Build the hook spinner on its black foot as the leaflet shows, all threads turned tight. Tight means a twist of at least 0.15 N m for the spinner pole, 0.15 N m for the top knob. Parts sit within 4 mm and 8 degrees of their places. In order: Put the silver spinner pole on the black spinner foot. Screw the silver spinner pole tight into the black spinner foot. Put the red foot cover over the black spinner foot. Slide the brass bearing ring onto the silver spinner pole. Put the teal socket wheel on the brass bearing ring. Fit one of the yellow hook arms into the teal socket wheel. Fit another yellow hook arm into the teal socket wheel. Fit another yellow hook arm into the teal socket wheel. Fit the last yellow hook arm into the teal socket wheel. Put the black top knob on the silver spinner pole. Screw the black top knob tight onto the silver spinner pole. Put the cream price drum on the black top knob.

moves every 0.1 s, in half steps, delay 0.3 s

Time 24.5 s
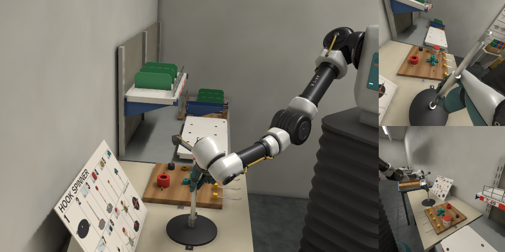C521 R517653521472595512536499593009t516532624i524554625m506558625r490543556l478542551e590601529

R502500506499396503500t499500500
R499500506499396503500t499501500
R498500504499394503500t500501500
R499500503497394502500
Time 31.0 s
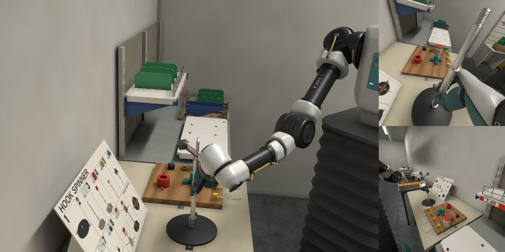C521 R517657520466593516544501590007t517535624i524555625m506559625r490542557l478541551e591602528

R504496499500500500500
hold
hold
hold
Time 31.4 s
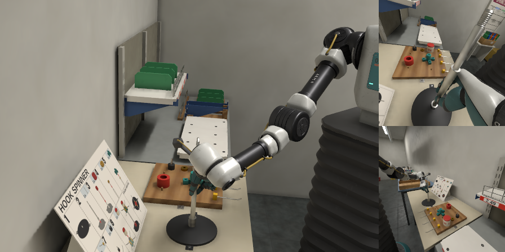C521 R517657521469593519554501584007t516534624i524554625m506558625r489543556l478542551e587597527

R503496501500500500500
hold
hold
Rt501521492m499490495
Rt501519493i498492497
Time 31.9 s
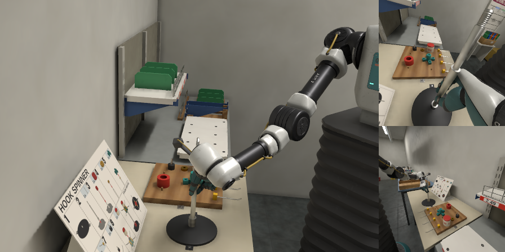C521 R517657521469593519554501584007t516534624i524554625m506558625r489543556l478542551e587597527

R506496498500496500500t500509497i499496498m500496498
R511496498501492497500t501499500i500501500m501500500
R511496498501472497500t500497500i500503500m501503500
R510496500500444500500t500496500i500504500m500505500
R509496503500422500500i500503500
R506494505500408500500m500502500
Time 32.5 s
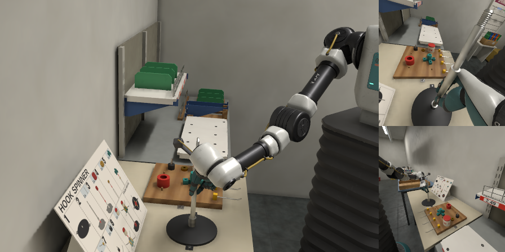C521 R518657521469593518552501586008t516533624i524555625m506558625r489543556l478542551e588598527

R502496506501400502500
R500496507499398503500
R500496507501396502500i499499499
R499496506501394502500
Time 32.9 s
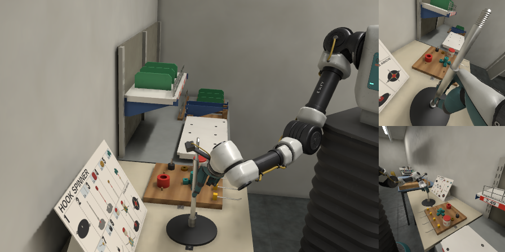C521 R519657520465594500502501600017t516530624i525560625m506563625r489543556l478542551e603613536

R498496504499394503500
R497496502498396501500
R496496501500398500500
R494496499500404500500i500497499
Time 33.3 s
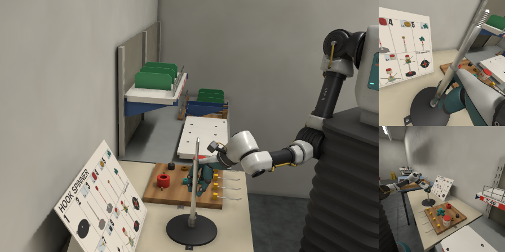C521 R518657521475594476432501573018t516529624i524561625m506563625r489543556l478542551e618624553

R496498498500408500500
R496498498499412498500
R496498498499416498500
R496496498499420498500i500498500
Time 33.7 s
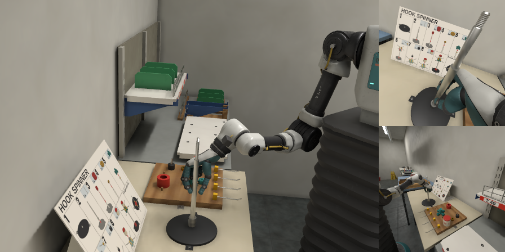C521 R518656521498594465400500507018t516529624i524561625m506563625r489543556l478542551e614624575

R498496497499420498500
R498496497499420498500
R497496495500420500500i499500500
R497496495500418500500i500501500
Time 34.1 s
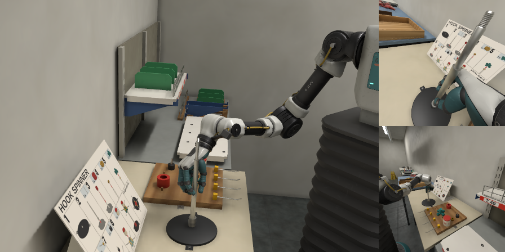C521 R518656521519594470415500447017t516529624i524560624m506563625r489543556l478542551e599617588

R498496494500418500500i500503500
R501496494500426500500i500504501r500500503l500500502
R501496494500432500500t499500500m500501501r500499504l501498505
R504494495501444502500r500498507l501497506
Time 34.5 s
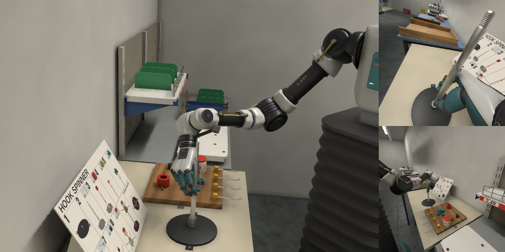C521 R517657521533593486460500408016t516529624i524559625m506563625r489543556l478542551e583609580

R505494497501456502500i500501500l501499503
R506498501501466502500r500500503l500500502
R504494499500478500500r500500502l500500502
Rt500501500r500500502
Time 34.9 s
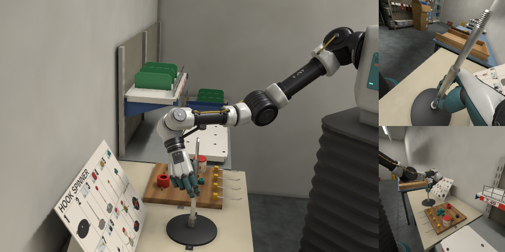C521 R517656520536593503509500400019t516529624i524563625m506563625r490542560l478540555e570597562

hold
Rr500500502l501500501
Rr500499501
hold
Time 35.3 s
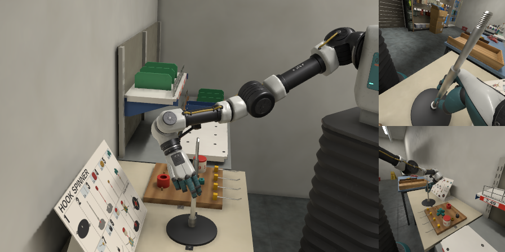C521 R517656520535593509526500403019t515529624i524563625m506564625r490541564l478540558e565587553

Rt500505500i500495500m500495500l500499501
R506496501
R504496502500506500500t500505500i500495500m500494500
R504496502500512500500t500499500i500495500m500494500
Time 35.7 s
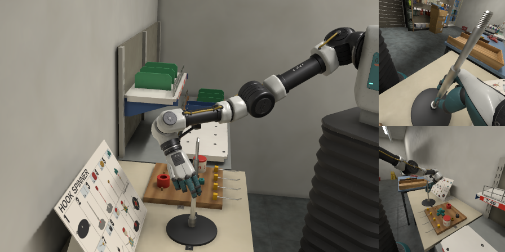C521 R517656520535593509525500403018t515530624i524563625m506564626r490540566l479540559e565587553

R504498502501522502500i500495500m500499499
R505498504501538502500i500494500m500500499
R505498507500550500500t500505499i499498500m500497499
R505496507498560501500t501514496i498495497m500492497r500500499l501501499
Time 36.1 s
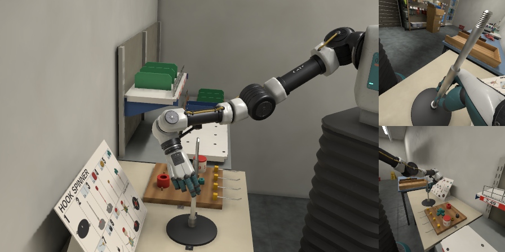C521 R517656520535593507520500402011t515532625i524557626m506558627r490540566l478539560e566591556

R505496507498572501500t502521493i497492496m499487495r500500497l501501497
R505498507500580500500t502523491i497489495m499485493
R505498507500584500500i498490496r500500497l501500497
R505496507500586500500m499484493r500500497l501500498
